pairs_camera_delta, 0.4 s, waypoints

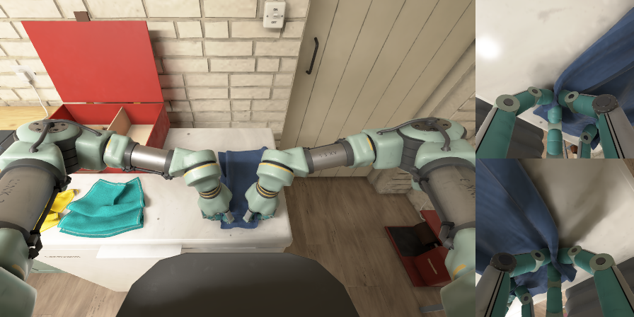R 51 176 630, -16 66 74, 25 75 -61, 4, tips 0 -11 144, 9 5 144, -7 4 143. L -46 177 627, 15 66 74, 25 -75 61, 5, tips 0 11 144, 10 -5 144, -8 -4 143. Base. Head 0 48. Camera 602, 0 -67 -75

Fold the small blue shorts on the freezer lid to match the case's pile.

R: position x=-3 y=+1 z=+1 rotation rx=-0.1 ry=+0.0 rz=+0.0 grip=+12 thumb thumb_x=+0 thumb_y=+19 thumb_z=-12 index index_x=-26 index_y=-14 index_z=-20 middle middle_x=+24 middle_y=-14 middle_z=-20 | L: position x=+1 y=+1 z=+2 rotation rx=-0.1 ry=+0.0 rz=+0.0 grip=+11 thumb thumb_x=+0 thumb_y=-20 thumb_z=-12 index index_x=-25 index_y=+13 index_z=-20 middle middle_x=+25 middle_y=+15 middle_z=-20 | base forward=+0 left=+0 turn_left=+0.0
